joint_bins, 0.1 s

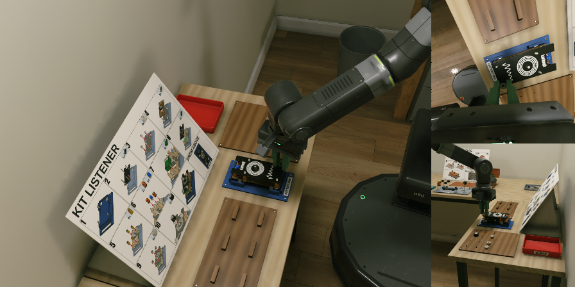R joints 51 35 84 0 61 137, 325 -428 65, 0 0 -100, -14 -99 0, 14. Torso joints 369. Camera 978 -239 995, -55 -31 -78, -41 91 -8

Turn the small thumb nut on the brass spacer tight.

128 128 129 128 127 167 0 128
